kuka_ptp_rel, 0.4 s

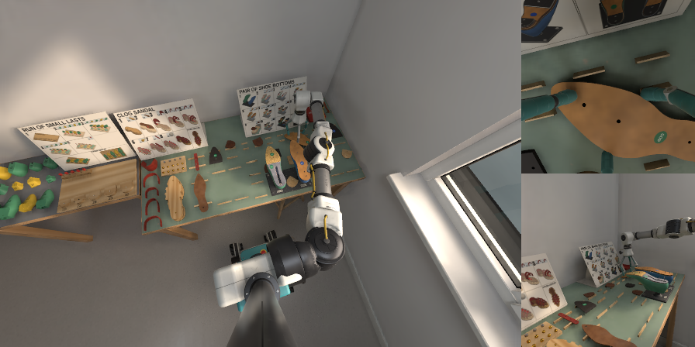R joints 77 29 -67 11 -111 87 -63, 682 -451 832, -12 -2 -99, -71 -70 10, 91, tips 0 -49 200, 45 25 200, -48 26 200. Torso joints 378. Base. Camera 56 -27 1880, 39 -11 -91, -29 -96 0

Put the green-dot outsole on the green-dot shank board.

PTP_REL {A1 2.18, A2 4.65, A3 -0.72, A4 9.90, A5 0.62, A6 5.44, A7 4.66}
GRIP(76.6)
